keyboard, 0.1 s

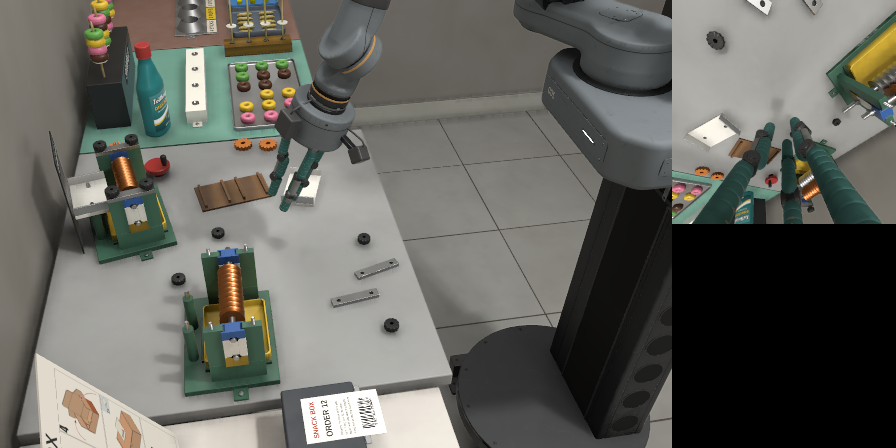R -89 704 929, -37 93 3, 11 7 -99, 29. Base. Camera 821, 0 64 77, 100 0 0

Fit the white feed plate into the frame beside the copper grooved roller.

> d4 f9 w25 k1 e3 l1
